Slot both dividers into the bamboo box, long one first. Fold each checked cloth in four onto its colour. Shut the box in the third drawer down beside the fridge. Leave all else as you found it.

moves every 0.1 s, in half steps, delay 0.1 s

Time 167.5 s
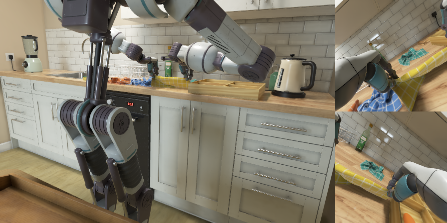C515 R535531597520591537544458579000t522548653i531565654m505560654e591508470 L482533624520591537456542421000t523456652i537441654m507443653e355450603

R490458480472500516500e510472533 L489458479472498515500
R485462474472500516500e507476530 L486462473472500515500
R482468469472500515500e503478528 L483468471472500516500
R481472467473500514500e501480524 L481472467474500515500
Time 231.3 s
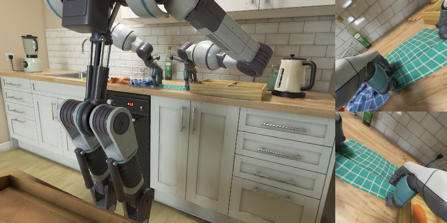C515 R538549597500600501548499588044t522529653i530595655m506592654e591504477 L486551624500600500452501412024t522459651i530418654m506413654e370442609

Li500499500
Lt500505501
Rt501498500i501501500
Li500499501
R500506500t501495499i501504500m500503500 Lt500510502i500494501m499495501
Rt500491499i500509500m500507500 L500508500t499523503i500481502m499484502
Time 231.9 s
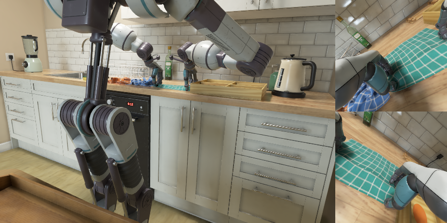C515 R538549597500600501548499588056t521520653i530596654m506596654e591503477 L486551624500600500452500412027t522462652i530417654m506413654e370442609

R498508501t500486499i500514500m500511500 L498510501t500532502i500472501m500481501
Rt500489500i500517499m500514500 L497512499t500531500i500475499m500481499
Rt500491501i500518499m500517500 Lt501526498i500485498m500486499
Rt500494501i500514499m500516500 Lt501519497i500495499m500490499
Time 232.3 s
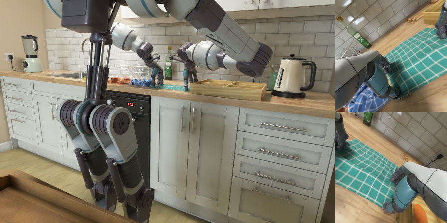C515 R538549597500600501548499588080t521507652i530609654m506606654e591504477 L486550624500600500452500412075t521488654i530391655m506395655e370441609

Ri500503500m500512500 Lt501517498m500489500
Rt500497500i500495501 Lt501511498m500489500
Rt500498500i500496501m500505501 Lt501510499m500487501
R500506500t500504500i500495501m500498501 Lm500486501
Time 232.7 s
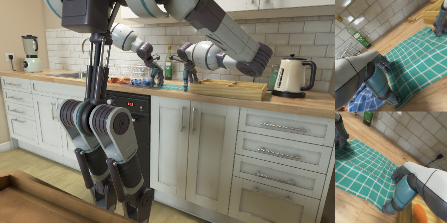C515 R538550597500600501548499588096t521503654i530619654m506619653e591504477 L485551624500600500452500412090t521500653i530385654m506392654e370442609

Rt501509500i499494501m500495501 Lt502509499m499485501
Rt501514500i499491501m500493500 Lt501504499m499488500
Rm500493500 Lt500494502i500503501m500500501
Rt500507500m500494500 Lt499485503i500508501m500508501
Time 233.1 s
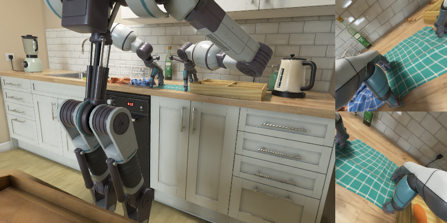C515 R538549597501600501548499588085t521509653i529612655m506616654e591504477 L485551624500600501452501412105t522508652i530386654m506380654e370442609

Rt500502500m500496501 Lt500477503i500513501m500512501
Lt501469501i500517500m500513499
Rt500499499i501498499m500498500 Lt501475500
Rt500498500 Lt501484499i500507499m500506499
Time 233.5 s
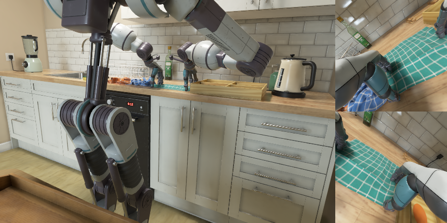C515 R538549597500600501548499588075t522514654i529609655m506611654e591504477 L485550624500600500452500412079t521493654i530397655m506391654e370442609

Rm500498500 Li500504499m500507500
Rt499500500i500499500m500497500 Lt500496499m500507501
Rt499499500 Lm500506500
Lt500497499i500502500m500504500
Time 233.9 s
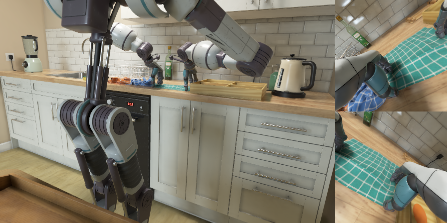C515 R538549597500600501548499588074t522514653i530607654m506609654e591504477 L485551624500600499452499412060t522483654i530405654m506400654e370441609

Ri500499500 Lm500503500
Lt500498500
R500506500 L499508503
R501496502 L501498502
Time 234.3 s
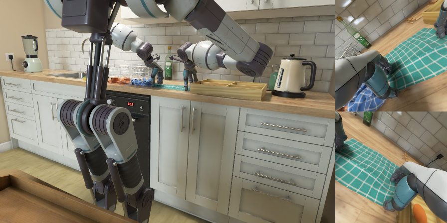C515 R538549597500600501548499588074t522514653i530607654m506608654e591504477 L486551624500600500452500412058t522483653i530406654m506404654e370442609

R500482504 L502484504t500499500
R502468508t500497500i500499500m500499501 L503468505m500501500
R501464506t500493500i500503500m500502500 L504464503t500501500i500494501m500497501e499474498
R499478503t500490500i500507500m500506500 L502480499t500505500i500491500m500493500
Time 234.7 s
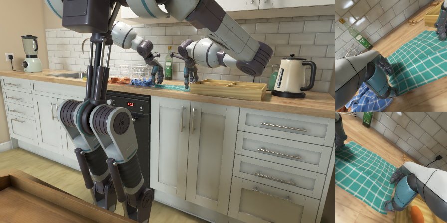C515 R539545598500600501548499588075t521512653i530606654m506607654e591503478 L486546625500600500452500412056t522482653i530406654m506404654e369440609

Rt500491500i500507500m500507500 L502494499t500508500i500489500m500490500
L500502500t500510500i500489500m500489500
Lt500511500i500489500m500489500
Ri500501500 Lt500509500i500491500m500491500
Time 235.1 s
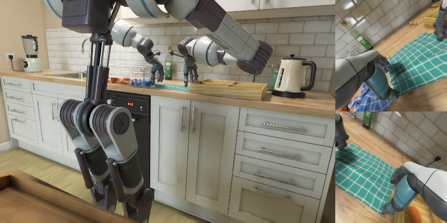C515 R539543598500600500548500588092t521502653i530614655m506614654e592501479 L486544625500600500452500412082t521493653i530391655m506391654e369437609

Li500495500m500495500
L499504498
R499504498
hold
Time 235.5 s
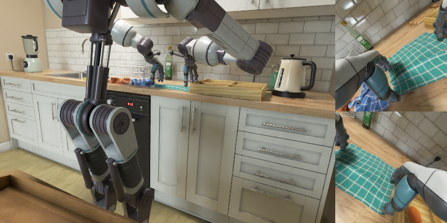C515 R538543598500600500548500588092t521501653i530614655m506614654e592501479 L486544625500600500452500412092t521498653i530386655m506386654e369438608

L500504500
hold
hold
R503502501t500503500i500497500m500497500 Lt500497500i500502500m500503500
R502502504t500506500i500493500m500494500 L502502504t500493500i500506500m500506500
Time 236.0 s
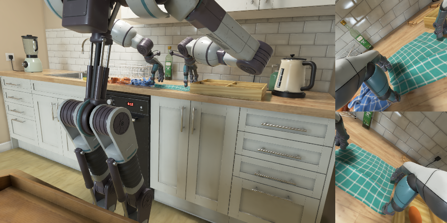C515 R538543598500600500548500588092t521501653i530614655m506614654e592502479 L486544625500600500452500412092t521498653i530386655m506386654e369438609

R504502507t500509500i500490500m500491500e501494506 L505502506t500490500i500509500m500509500
R505502511t500510500i500490500m500490500 L506500508498500501500t500489500i500510500m500510500
R506502512t500511500i500490500m500489500 L507500510t500489500i500511500m500511500
R505502513t500510500i500489500m500489500 L505502511t500490500i500511500m500511500
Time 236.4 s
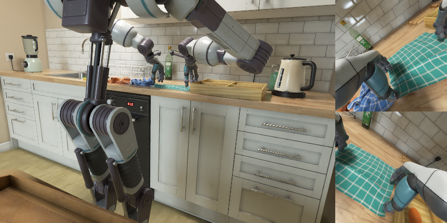C515 R539543600500600500548500588074t521510653i530604655m506605655e592501480 L487544626500600500452500412073t522489653i530395655m506395654e370438609

R506500512t500510500i500489500m500489500 L505502511t500491500i500511500m500511500
R506500512498500501500t500509500i500489500m500489500 L505500511t500491500i500511500m500511500
R505500513t500509500i500489500m500489500 L507500510t500491500i500511500m500511500
R506500515t500509500i500489500m500489500 L508500512t500491500i500511500m500511500
